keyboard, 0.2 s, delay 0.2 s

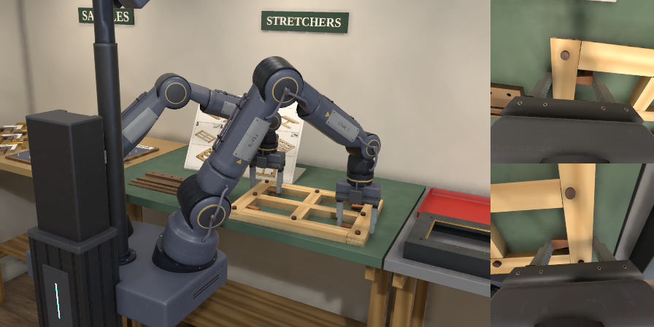R 306 536 1184, 0 100 -1, 91 -1 -40, 76. L 78 536 1472, 0 100 1, 91 0 -41, 79. Base. Camera 560, 1 30 95, 100 -2 0

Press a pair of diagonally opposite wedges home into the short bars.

R> x41 L> x45
